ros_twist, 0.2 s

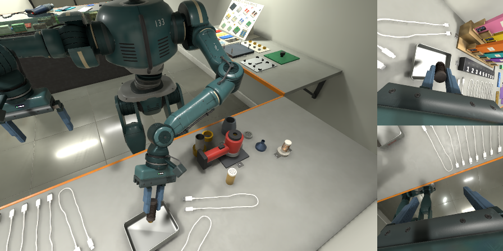R 332 -347 268, 0 0 -100, 0 -100 0, 110. L 574 -124 105, 53 -35 -77, 12 -87 48, 25. Base. Camera 824 -105 642, -67 26 -69, 37 93 -1

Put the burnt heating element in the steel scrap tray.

right_twist: {linear: {x: 0.000, y: 0.000, z: 0.000}, angular: {x: 0.00, y: 0.00, z: 0.00}}
right_gripper: {position: 0.110}
left_twist: {linear: {x: 0.052, y: -0.043, z: -0.085}, angular: {x: 0.00, y: 0.00, z: 0.00}}
left_gripper: {position: 0.014}
cmd_vel: {linear: {x: 0.000, y: 0.000}, angular: {z: 0.00}}
